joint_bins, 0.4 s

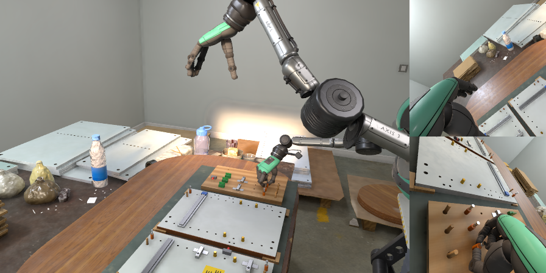R joints 36 45 -35 63 87 -62 -64, 531 -328 212, 0 0 -100, 56 83 0, 0, tips 18 35 106, 19 56 108, 6 43 70, -10 40 62, -21 39 56. L joints 108 14 -49 50 52 -103 25, 598 142 768, 0 0 -100, -100 0 0, 96, tips 15 12 123, 21 -106 124, 4 -106 125, -13 -107 122, -28 -104 102. Torso joints 408. Base. Camera 247 919 884, 41 -85 -33, -90 -44 2

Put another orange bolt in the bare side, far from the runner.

128 131 129 133 128 126 132 1 128 128 128 128 128 128 128 128 126 128 128 127 127 128 127 128 128 128 128 128 128 128 255 128 128 128 128 128 128 128 128 128 128 128 128 128 128 128 128 128 128 128
